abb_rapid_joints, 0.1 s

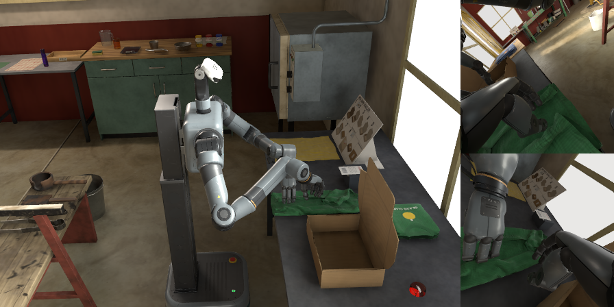R joints 6 52 -7 130 61 -73 -2, 505 -224 131, 5 4 -100, 75 66 6, 27, tips 17 25 124, 25 68 125, 6 69 124, -14 68 121. L joints 38 26 -57 113 59 -65 -17, 412 -117 41, 0 -6 -100, 4 100 -6, 27, tips 17 -25 123, 25 -69 124, 6 -69 124, -15 -69 121. Torso joints 633. Base. Camera 169 -1769 1210, 0 88 -48, 100 -2 -4
T_ROB_R: MoveAbsJ [5.9,52.4,-6.8,129.7,61.2,-72.6,-2.1], vmax, fine, tool0;
T_ROB_R: g_MoveTo 27.3;
T_ROB_R: Set_thumb [17.1,24.7,123.7];
T_ROB_R: Set_index [25.4,68.0,124.6];
T_ROB_R: Set_middle [5.6,69.0,124.4];
T_ROB_R: Set_ring [-14.5,68.4,121.2];
T_ROB_L: MoveAbsJ [37.8,26.4,-57.5,113.0,58.8,-65.3,-17.1], vmax, fine, tool0;
T_ROB_L: g_MoveTo 27.5;
T_ROB_L: Set_thumb [17.0,-24.8,123.5];
T_ROB_L: Set_index [25.5,-68.7,124.4];
T_ROB_L: Set_middle [5.6,-68.8,124.3];
T_ROB_L: Set_ring [-14.5,-68.6,121.0];
Set_torso [633.1];
Set_base [0.0,0.0,0.0];

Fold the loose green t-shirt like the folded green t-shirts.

T_ROB_R: MoveAbsJ [5.9,52.4,-6.8,129.8,61.1,-72.6,-2.0], vmax, fine, tool0;
T_ROB_R: g_MoveTo 26.8;
T_ROB_R: Set_thumb [17.0,24.9,123.7];
T_ROB_R: Set_index [25.5,68.0,124.7];
T_ROB_R: Set_ring [-14.3,68.4,121.2];
T_ROB_L: MoveAbsJ [37.2,27.6,-55.4,115.1,57.6,-65.2,-13.9], vmax, fine, tool0;
T_ROB_L: g_MoveTo 27.4;
T_ROB_L: Set_thumb [16.7,-24.1,123.3];
T_ROB_L: Set_index [25.6,-68.7,124.4];
T_ROB_L: Set_middle [5.6,-68.8,124.4];
Set_base [-0.2,0.0,0.0];
